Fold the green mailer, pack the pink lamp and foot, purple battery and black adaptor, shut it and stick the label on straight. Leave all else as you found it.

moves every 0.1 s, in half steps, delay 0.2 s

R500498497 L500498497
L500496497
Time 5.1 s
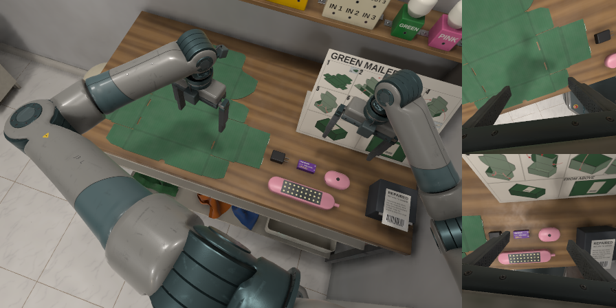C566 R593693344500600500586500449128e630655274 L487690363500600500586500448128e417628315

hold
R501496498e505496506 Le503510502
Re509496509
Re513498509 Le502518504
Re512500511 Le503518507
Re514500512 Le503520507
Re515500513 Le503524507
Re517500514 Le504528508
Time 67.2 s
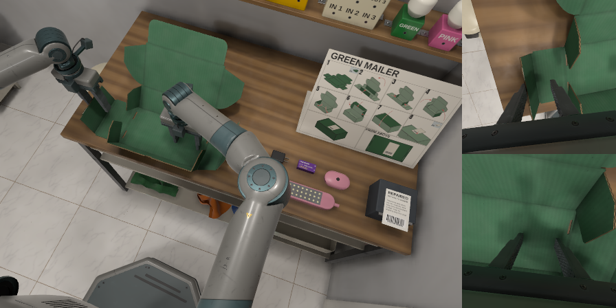C566 R473733362500600500595500468070e524647297 L401717387512599496594488468051e325662341

L622418459484500457489
L633448454484500457500e528512512
L633476454486500461500e534522514
L620502458491500471500e538528515
L600516466494500481500e537526514
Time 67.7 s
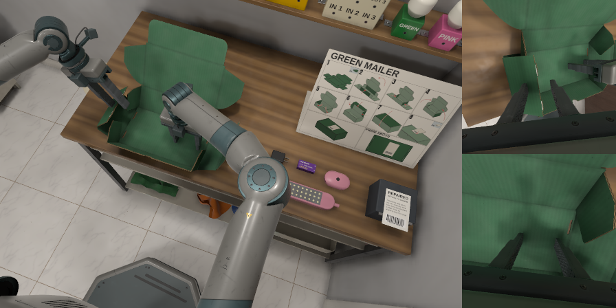C566 R473733362500600500595500468070e524647297 L424703379538592487587460471050e329661343

L569520475
L532514489
L473488510501500506500
L419464528504500515500
L374462543509500529500
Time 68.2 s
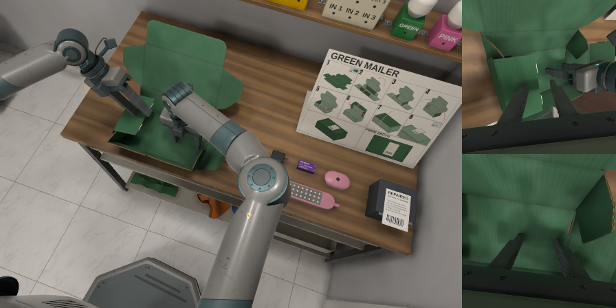C566 R473733362500600500595500468070e524647297 L439704374547587484582450472050e335665346

L363470548513500536500
L380452542515500545500
L407424535515500545500
L443426521512500535500
hold
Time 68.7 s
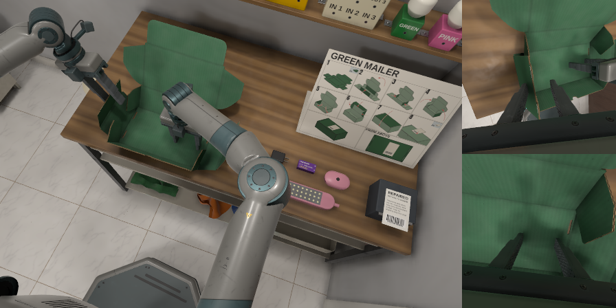C566 R473733362500600500595500468070e524647297 L417696382528595490590470469050e330658344

hold
hold
hold
hold
L508502499503526502540e514494505
L514502498506552502540
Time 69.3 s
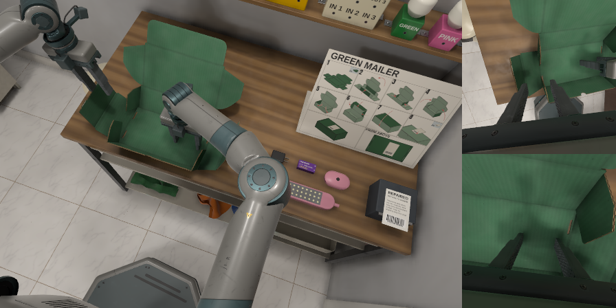C566 R473733362500600500595500468070e524647297 L411689384517598494593482468050e333651345

L518504498508574503540
L518504498509584504540e531494512
L516508499511588505533e529480511
L514510498511590505500e527476510
L516510499511590505500e524484507
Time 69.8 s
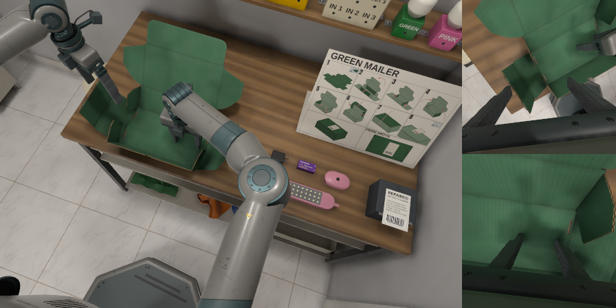C566 R473733362500600500595500468070e524648297 L414689383512599493573486433128e337650346

L516512499510590507500
L516512502511588505500e523486506
L514514500511590505500e521480505
L514514500509590504500e515484503
L512522501508586506500
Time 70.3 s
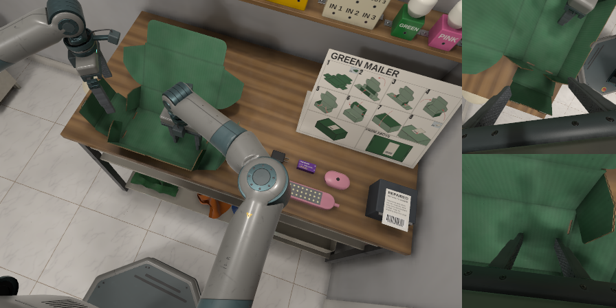C566 R473733362500600500595500468070e524647297 L417692383504600496512495401128e342645348

L514544500508566503500
L514570500506542502500
L513582499502520501500
L507580500
L506564499500502500500
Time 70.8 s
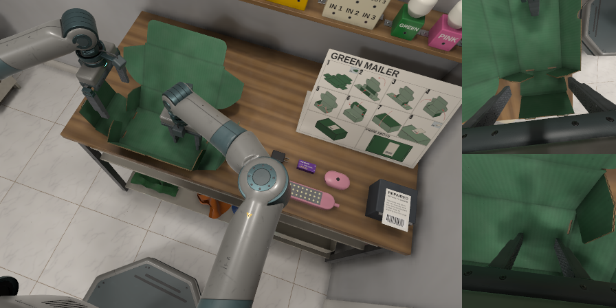C566 R473733362500600500595500468070e524647297 L419702383500600500469500405128e344649349

R501522498 L503548500
R501478498 L500532500
R501426498e502456494 L500520500
R501372498e499426492 L503516495
R501336496503500500504e498404486 L506516485497500500478
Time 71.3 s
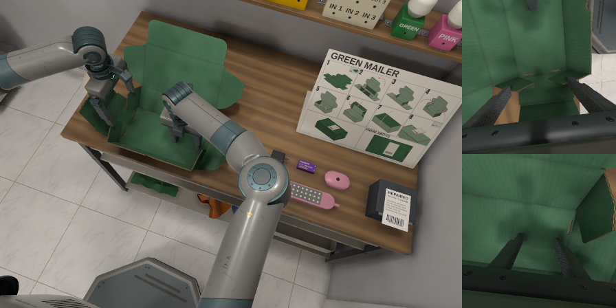C566 R473731363500600500595500468070e524646297 L420710384501600501468501405128e343653349

R513334489 L510520483
R530346485506500502500 L513524482496500502469
R564372472514500505500 L513526485e512508504
R596400458520500509500 L512528484496500502480e514508505
R621422446526502511500 L509534484e509514504
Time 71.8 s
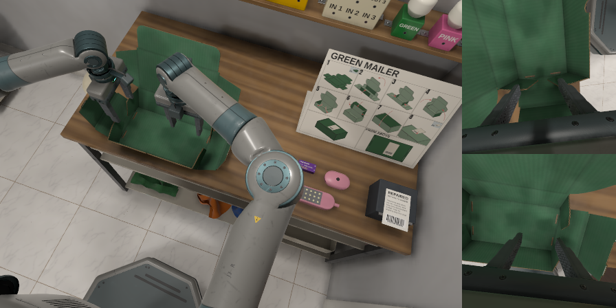C566 R476699361499600504595502468074e530627291 L422711382501600502468502405085e344654349

R632436444530502514500 L508532486494502501483e508516503
R638468458535506520500 L502540487
R641500474540508526500e655548357 L500536490496500502484
R643532491545510534500 L499538492496500502500
R642548500546510535500 L499526494
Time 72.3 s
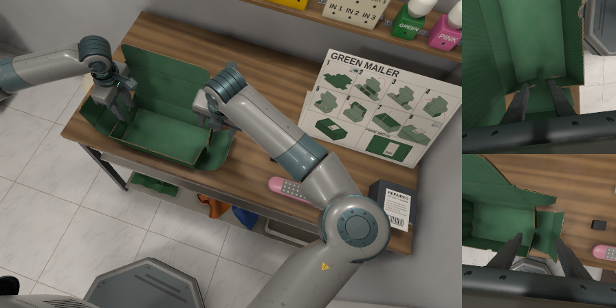C566 R500687352491597524593517468074e555622272 L423714380501600501467501405030e344654349

R635566507543510533500
R618580517536510528500
R574604528523506519500e538596446 L495524494
R525616535513504509500e507578500
R472582536e486544537
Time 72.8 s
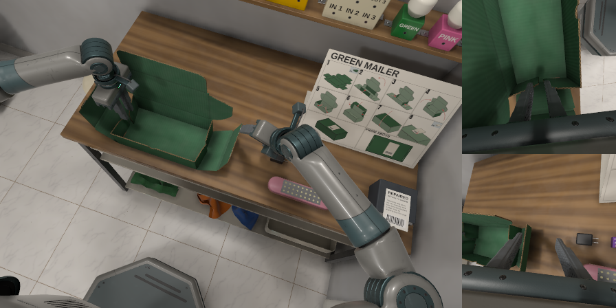C566 R528699353472581552584547471074e581642243 L424715380501600501468501405026e344655349

R439532535e477512550
R415484533e468488563
R406464532e464476565
R427470524e470480552
R459484513e482486529
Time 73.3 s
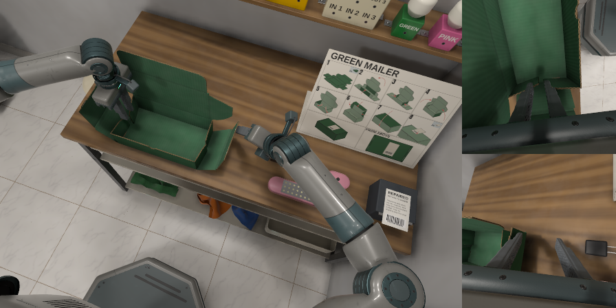C566 R519709361471578555582550472074e578650249 L424715380501600501467502405026e344655349

Re493494510
hold
hold
hold
R462496512
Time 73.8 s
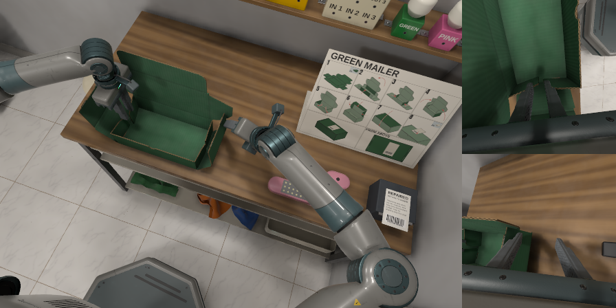C566 R514707363471579555582550472074e576648253 L424715380501600501467502405025e344655349

R425494523
R394504533
R389518536
R391536536503502500500e444516576
R400548534507504497497e441520573
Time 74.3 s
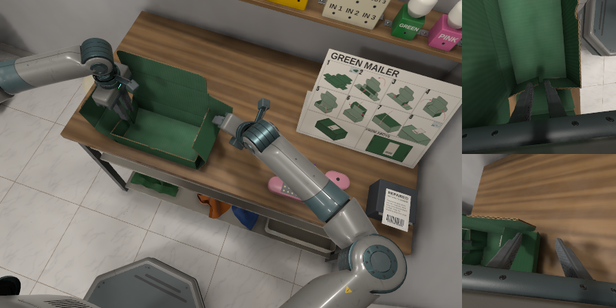C566 R500707367471579555582550472074e570648262 L424715380501600501467502405025e344655349

R428556522511506488500e452524557
R461558509511508478488e463522542
R490548500513510468500
R503544495513510460486
R510536497515510454500
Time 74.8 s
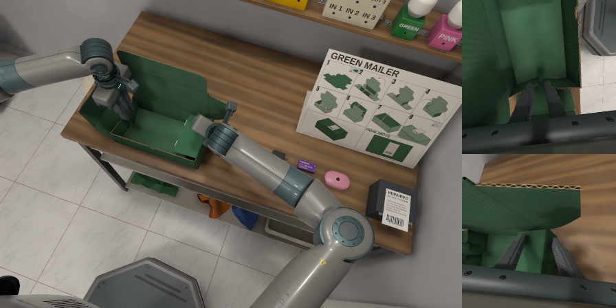C566 R487716371479577560584545471060e562650272 L424715380501600501467501405025e344655349

R510530497516510450487
R515518496518510444500e443496550
R513512495518508444494e441492549
R521506498519506449500
R524506500517504458490
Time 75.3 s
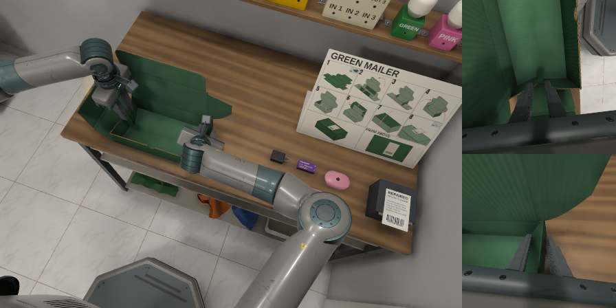C566 R489722370509572569593518469030e554652280 L424715380501600501467501405026e344655349

R527506507512502472500
R524502512506502485490
R522502511502502494487
hold
hold
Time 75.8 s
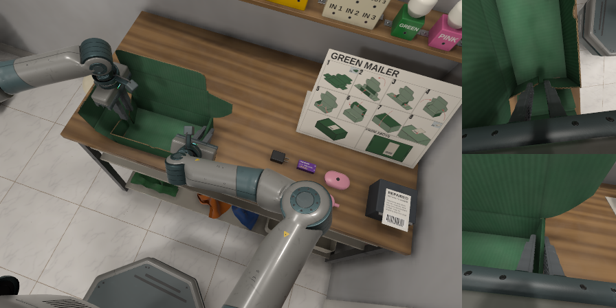C566 R491723371524561576595501469013e546652286 L424715380501600501468502405025e344655349

R512498504
hold
L496520495
R512506504 L496508495
R510516503 L495490494
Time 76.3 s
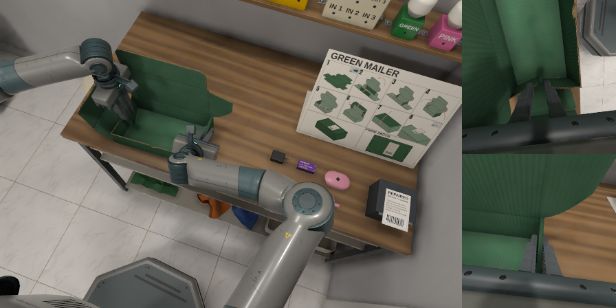C566 R492723371523561576595501470010e547652285 L424715380501600501468502405025e344655349

R510528503 L491470489
R512540501e489528512 L486448485
R510550500e485528511 L487432484
R506552499e490528507 L486430485
R504554498e491538506 L491450489
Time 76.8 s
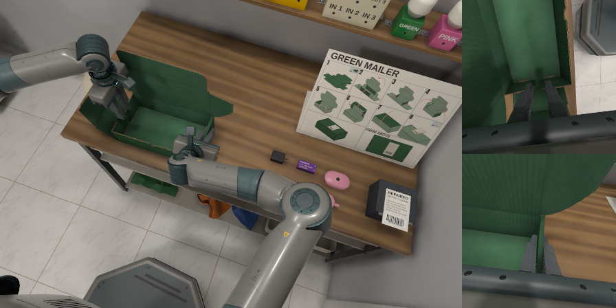C566 R492726372525560576595500469010e547654285 L422710379500600500467500405028e344654349

R504560498e491540506
R506556499e491540506
Re492544504 L502500501
hold
hold
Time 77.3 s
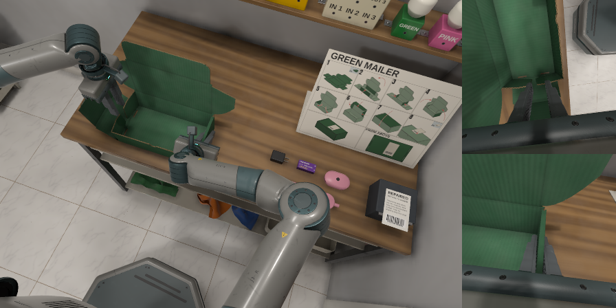C566 R492729371524564573595500469010e546654286 L421702377500600500467500405028e342649349

hold
hold
hold
hold
hold
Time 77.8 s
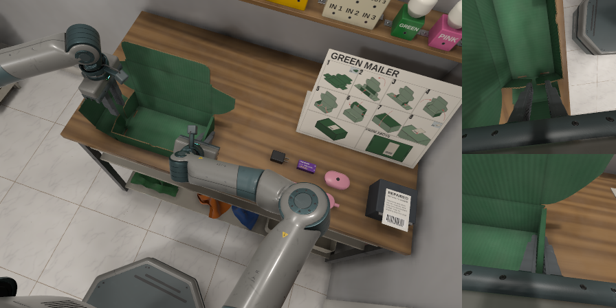C566 R492729371524565572595500469010e546654286 L420702377500600500468500405028e342649349

L500498503
hold
hold
hold
hold
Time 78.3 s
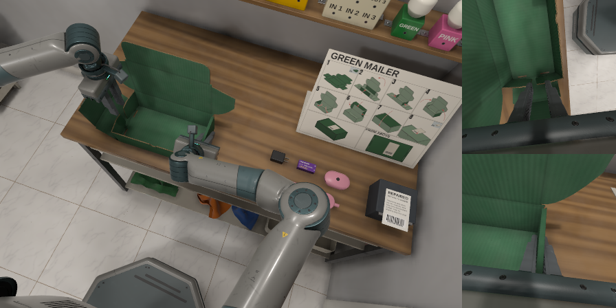C566 R492729371524565572595500469010e546654286 L420702377500600500468500405028e342649349

hold
hold
hold
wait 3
R508526506515502493504 L479460502510496485540
R508516506 L455426505520490472540
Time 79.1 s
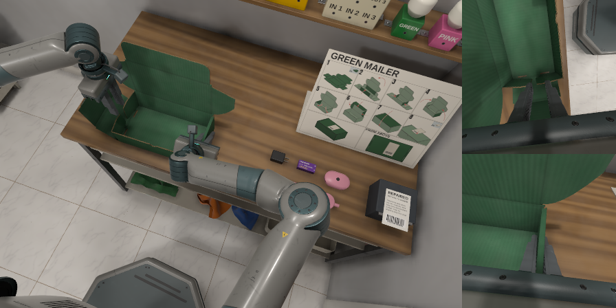C566 R492730371523566572595500469010e546654286 L420702377500600500468500405028e342649349

R508512506 L440422512514468463540
L440452519499446463511
R508514506 L449486530484428464500
L450506540477422464500
L450512543474420464500
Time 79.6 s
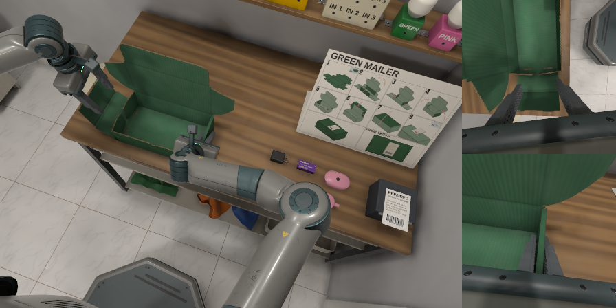C566 R492729371523565572595501469014e546654286 L412692378516598508482511402074e326648342

L446514545474420464500
L448514546475420465500
Re494528505 L447514548475420465500e437518453
L445512550475420465500e439516455
L445512550475420465500e441514451
